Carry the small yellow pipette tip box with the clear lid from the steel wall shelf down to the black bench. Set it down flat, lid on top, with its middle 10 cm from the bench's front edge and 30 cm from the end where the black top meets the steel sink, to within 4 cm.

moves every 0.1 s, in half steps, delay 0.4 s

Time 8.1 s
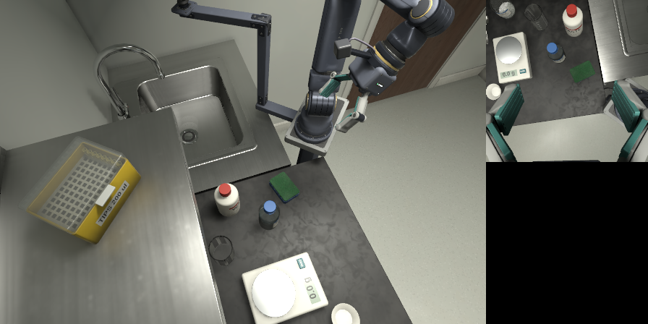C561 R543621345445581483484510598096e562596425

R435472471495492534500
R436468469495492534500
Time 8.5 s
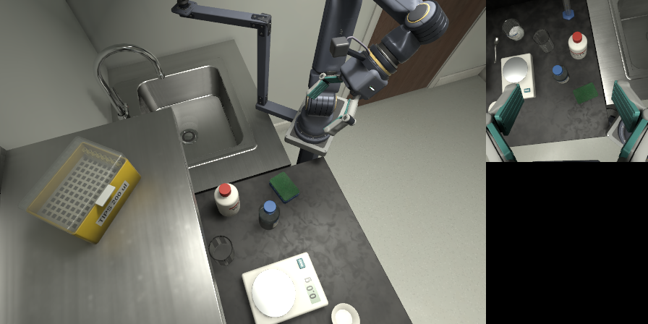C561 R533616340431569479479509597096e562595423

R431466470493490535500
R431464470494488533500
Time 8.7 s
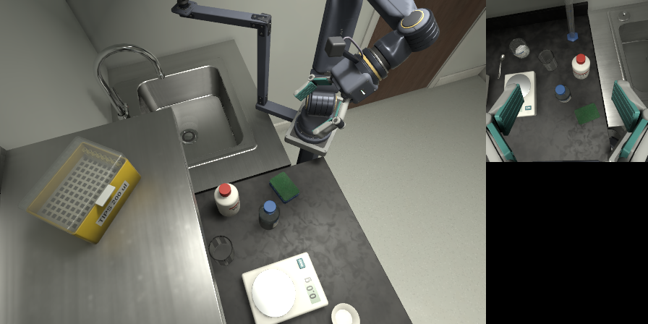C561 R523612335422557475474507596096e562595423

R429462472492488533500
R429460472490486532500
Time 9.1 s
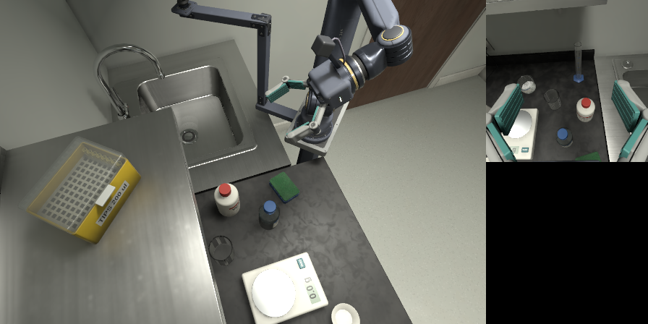C561 R510605330413537468467504594096e563595422

R428460475491484527500
R429458478490482524500
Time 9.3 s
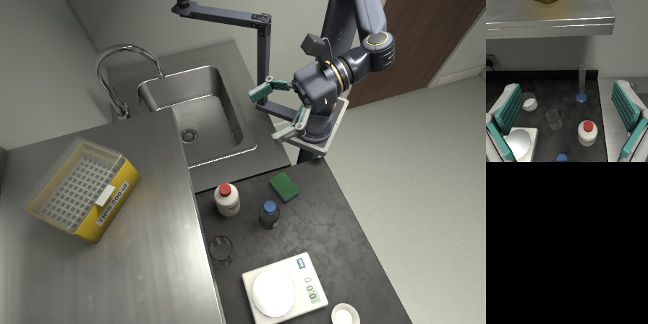C561 R502601326411525462462503592096e563595421

R429456478488482522500
R431458480490480516500
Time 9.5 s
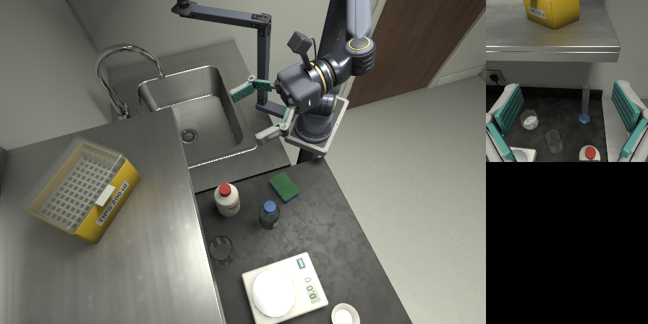C561 R494596323411514457456501590096e563594420

R434460483491478512500
R437462488494478507500
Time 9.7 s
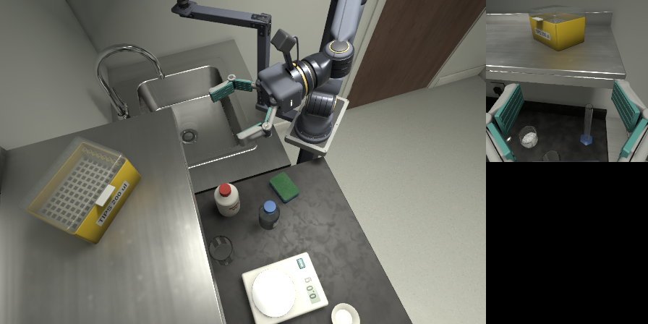C561 R486592321413505451451500587096e563594418

R441466489498476501500
R450472493500478498500
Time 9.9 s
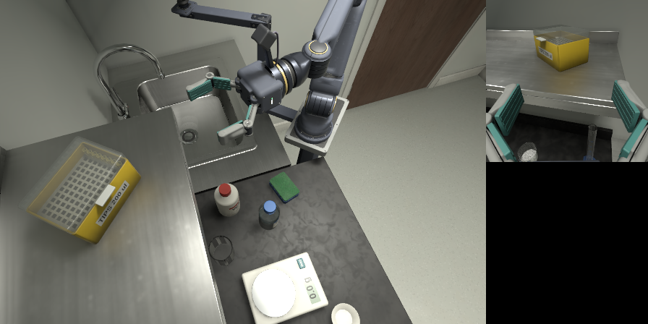C561 R478587318417498445444500583096e562593415

R460480496505480495500
R468482498508482494500
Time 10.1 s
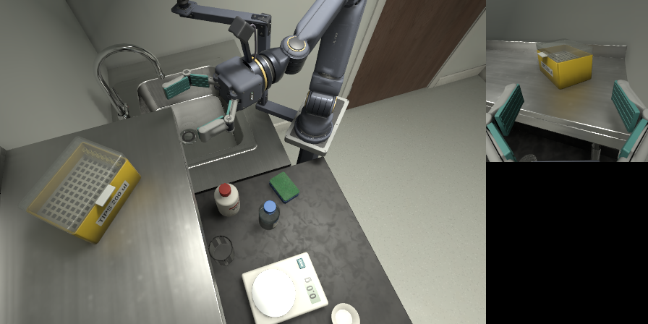C561 R469582317423494436436500577096e560592412

R473486501510484492500
R477492500513484491500
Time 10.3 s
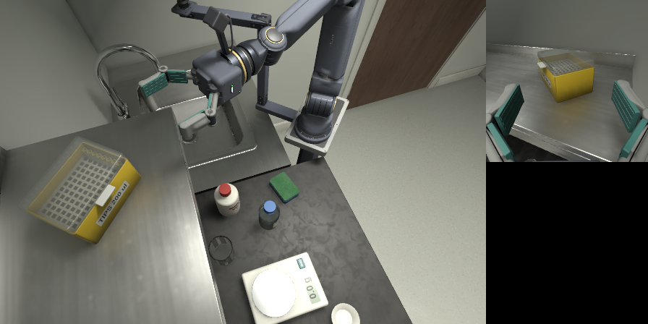C561 R464579316429496430430500571096e557591409

R481498501515484489500
R483502502516484487500
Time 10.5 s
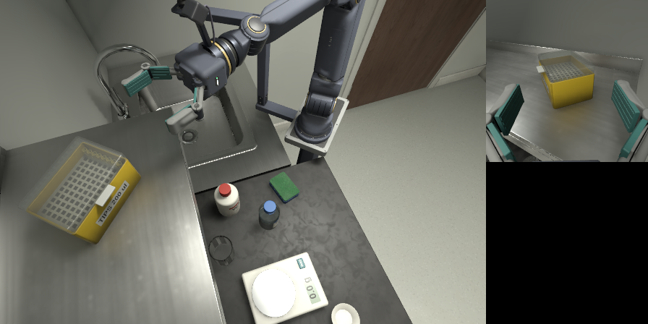C561 R461578316433499426426500567096e556591405

R485504502518486488500
R489506503519486488500
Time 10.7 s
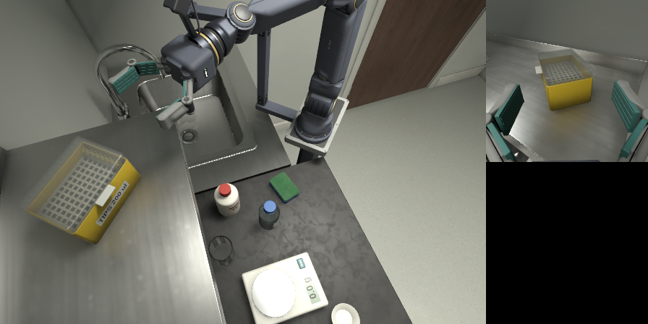C561 R458577316437505422422499563096e555590400

R491510504522486487500
R493512502524488488500
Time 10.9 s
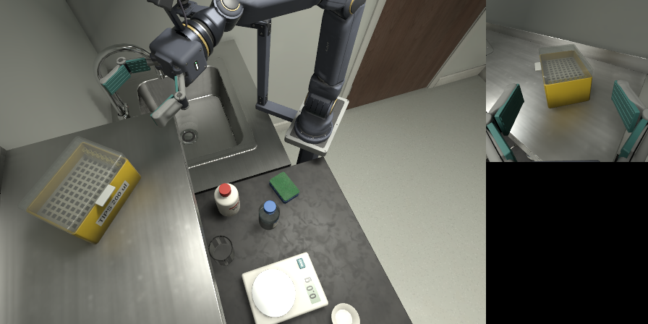C561 R457577316443513419418499558096e552590397

R495514503524488488500
R497516503522490487500
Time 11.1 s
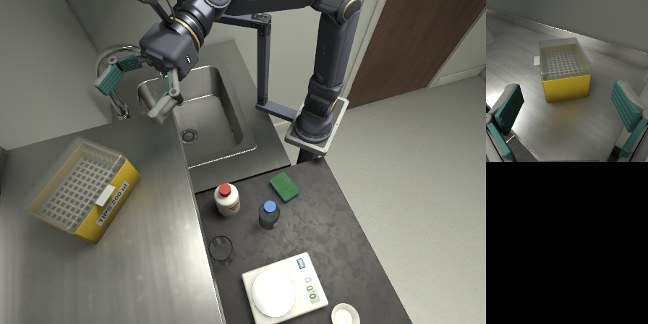C561 R455578316448522417415499553096e549591392

R499516504520492487500
R501512502517492490500
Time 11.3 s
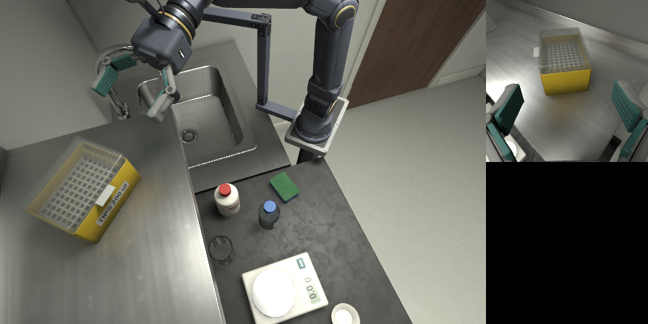C561 R454579317453532418413498549096e545591388

R500510502512494493500
hold
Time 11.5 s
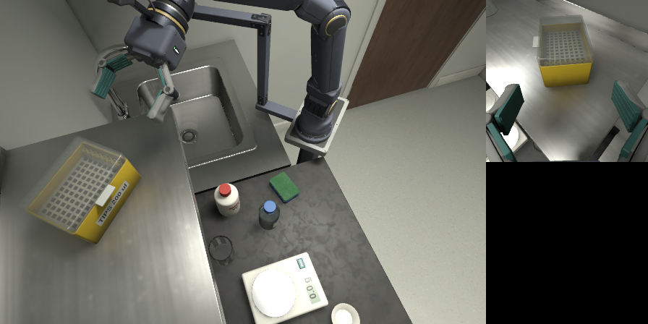C561 R454581317458541419411499545096e541593384

R500502500502498499500
hold
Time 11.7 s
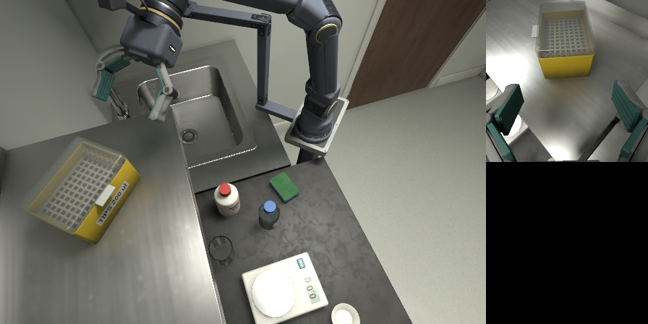C561 R454582318462548421410499543096e536594381

R500500500500500500500
hold
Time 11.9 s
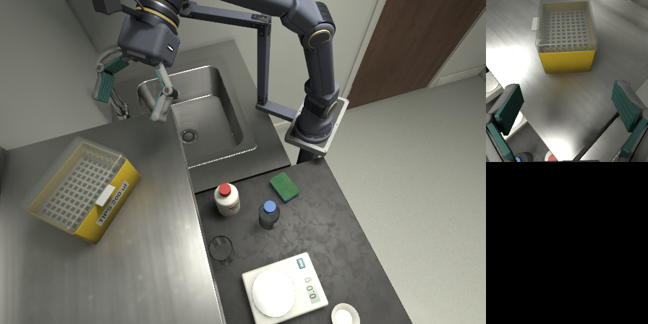C561 R454583318464551422409500542096e535595380

R496502491
R491506479
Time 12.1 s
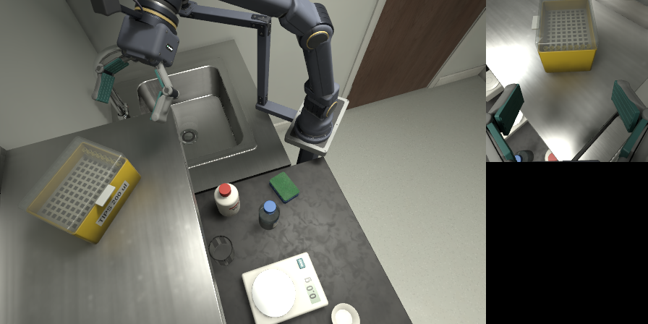C561 R454583318465552422409500541096e534595380

R483514463500498500500
R474520448500496500500
R472528439
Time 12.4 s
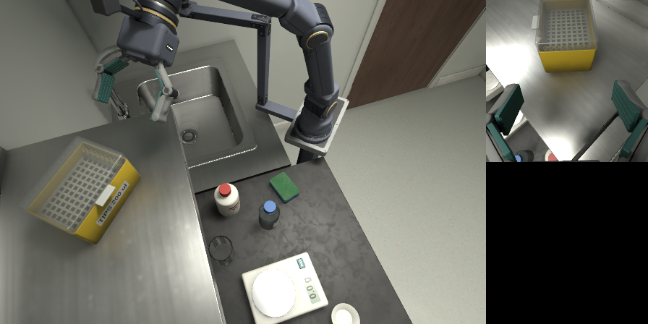C561 R453584317465552422409500541096e534595379

R472534439
R476532447
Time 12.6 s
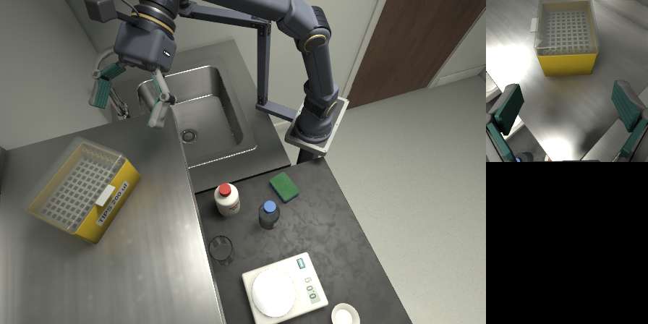C561 R452585313465552422409500541096e531596377

R482528456
R488520468
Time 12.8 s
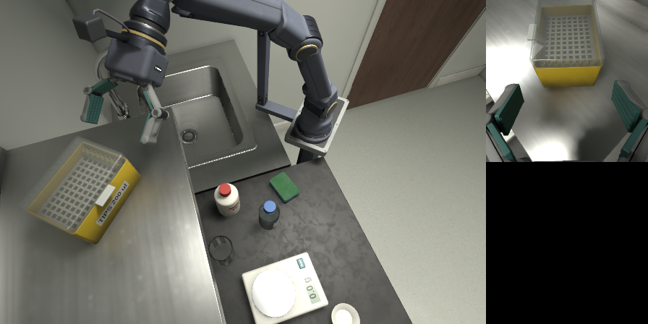C561 R449588307466552422408500540096e527599373

R491512479
R495508488
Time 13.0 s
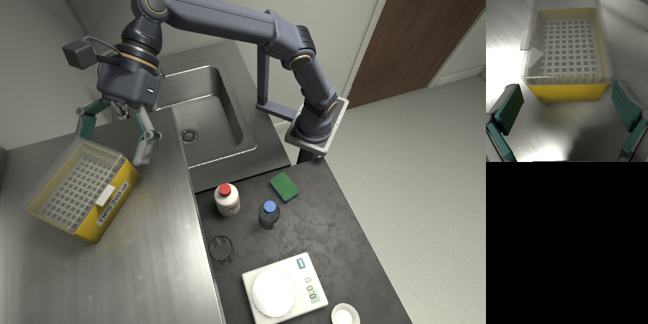C561 R446592299466552421408500540096e524601369

hold
hold
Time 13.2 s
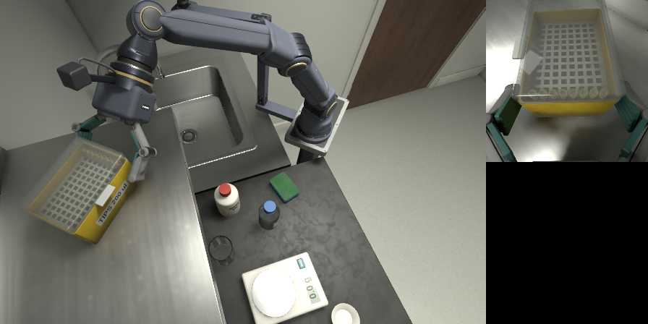C561 R445594297466552421408500540096e522603367

R500498502500500500484
hold
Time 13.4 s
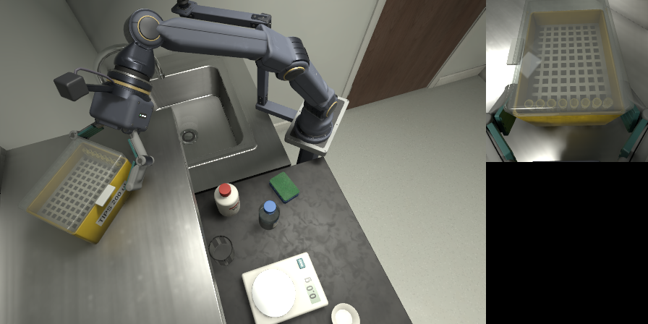C561 R444595295466552421408500540096e522604367

R500500500
hold
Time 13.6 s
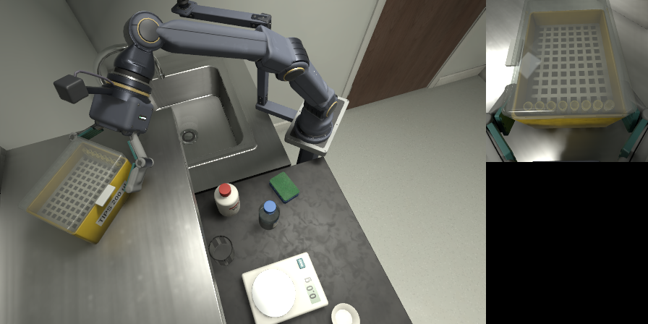C561 R444595295466552421408500540096e522604366

hold
hold
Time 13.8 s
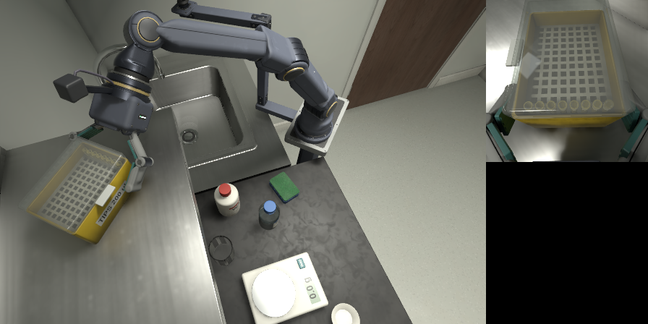C561 R444595295466552421408500540096e522604367

hold
hold
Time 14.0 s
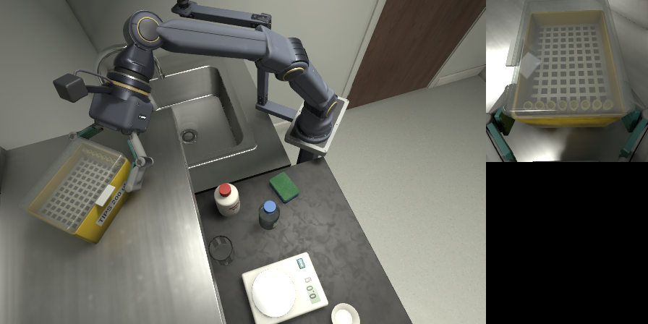C561 R444595295466552421408500540093e522604367

hold
R500494500500500500493
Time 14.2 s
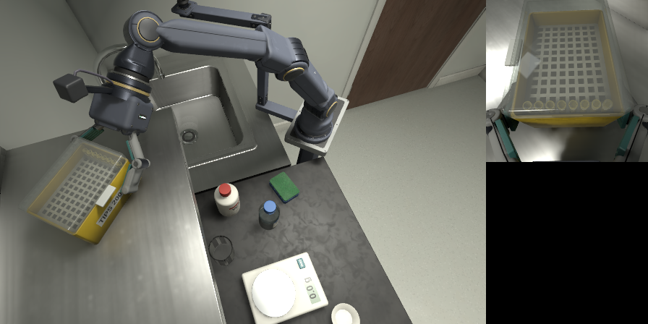C561 R444595295466552421408500540085e522604367

R502484500500500500504
R506480501
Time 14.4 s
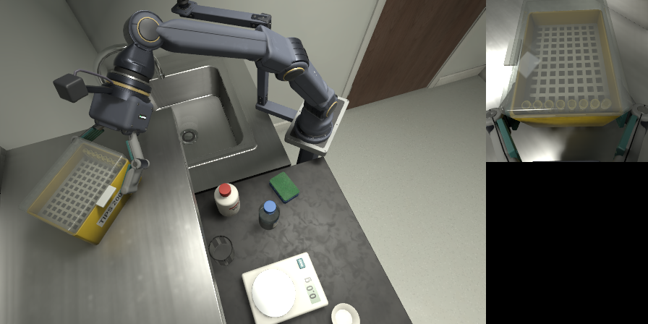C561 R444595295466552421408500540084e522604367

R509480504
R510484502
R506492501
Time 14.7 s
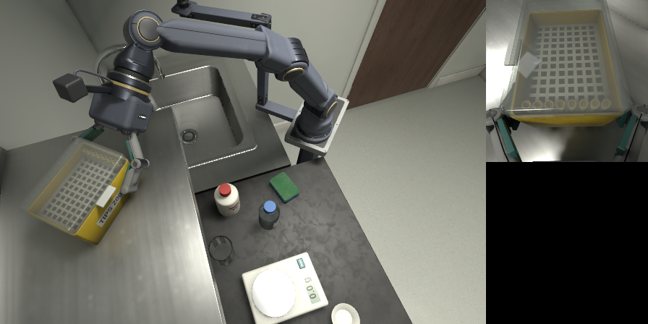C561 R444594295466552421408500540084e520605366

hold
hold
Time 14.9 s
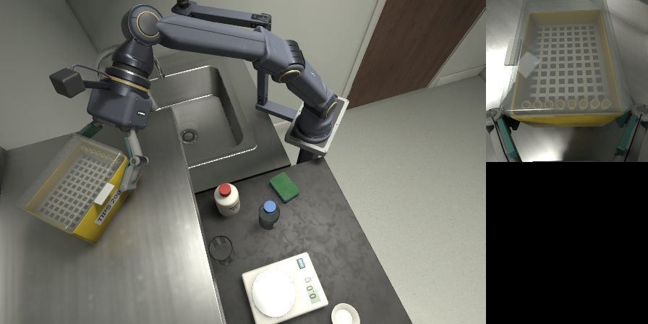C561 R445592295466552422408500540084e520605366

hold
hold
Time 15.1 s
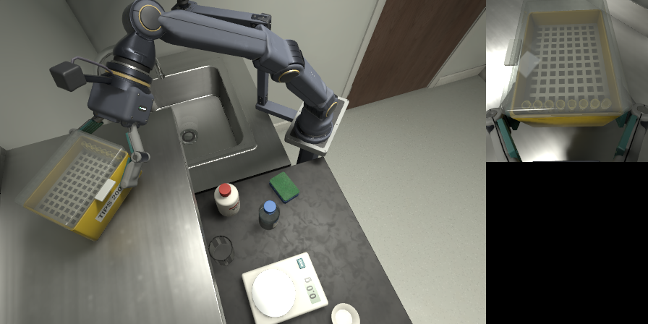C561 R446590296466552422408500540084e520605367

R505498503
R515498508500498500500
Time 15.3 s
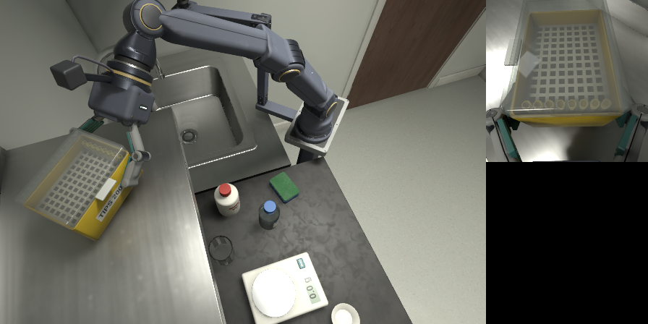C561 R446590296466552421408500540084e520605367

R531498514500494500500
R548498521500492500500
R570498526500488500500
R588500529500484500500
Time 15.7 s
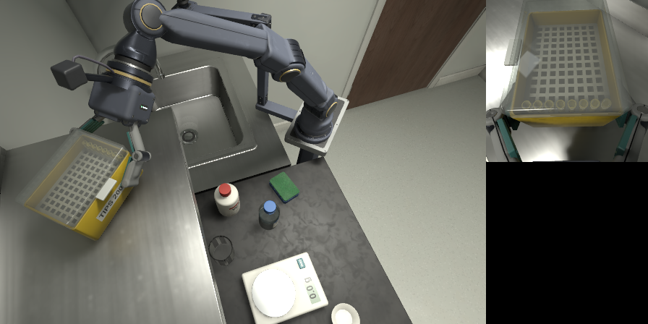C561 R447590297467552421408500539084e522603367

R596502529500482500500
R600504530500482498500
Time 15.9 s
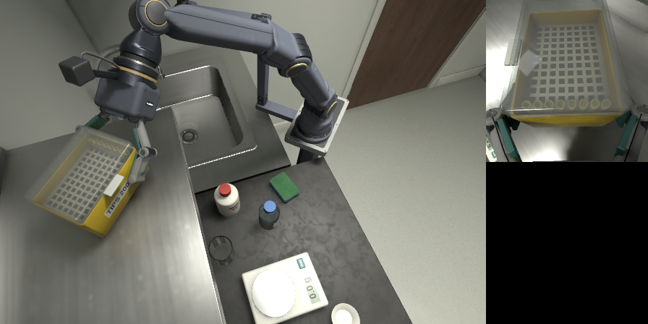C561 R452590299469551420407500536084e529599370

R602508528502482499500
R603512526502484500500
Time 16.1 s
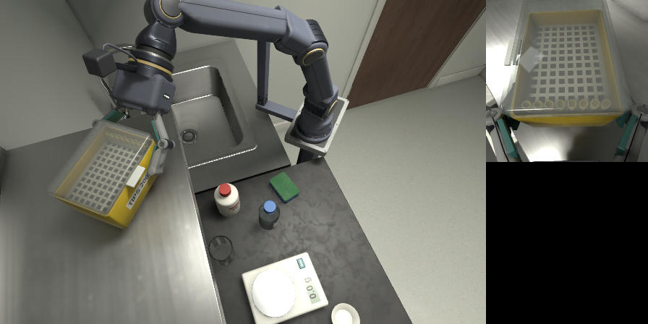C561 R459590301472551419405500532084e538595377

R601516526500486498500
R603518526500488498500
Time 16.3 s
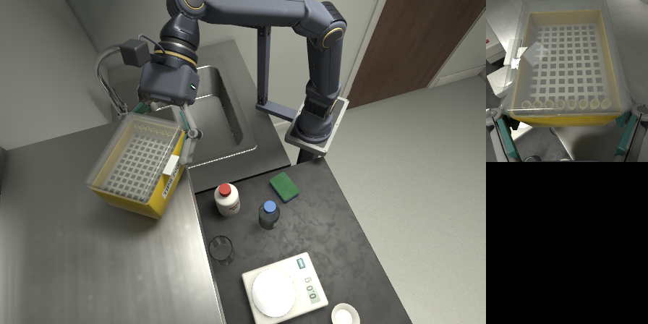C561 R470590304478551417403500526084e545592385

R603522524502490499500
R602526522502492500500
